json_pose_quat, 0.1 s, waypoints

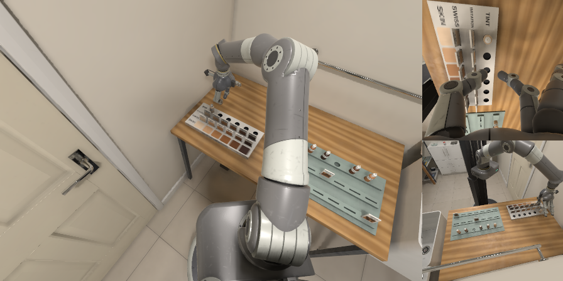R 753 22 161, 7 -6 -100, 77 -63 9, 21, tips 0 -23 176, 30 124 158, 0 21 178, -30 123 158. Base. Camera 10 150 893, 55 -5 -84, -9 -100 0
{"arm": {"position": [0.753, 0.022, 0.161], "rotation": [0.041, 0.903, 0.428, 0.020], "gripper": 0.021, "thumb": [0.000, -0.023, 0.176], "index": [0.030, 0.124, 0.158], "middle": [0.000, 0.021, 0.178], "ring": [-0.030, 0.123, 0.158]}, "base": [0.000, 0.000, 0.000]}

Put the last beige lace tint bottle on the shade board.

{"arm": {"position": [0.691, -0.075, 0.162], "rotation": [0.037, 0.903, 0.428, 0.018], "ring": [-0.030, 0.124, 0.158]}, "base": [0.000, 0.000, -0.001]}
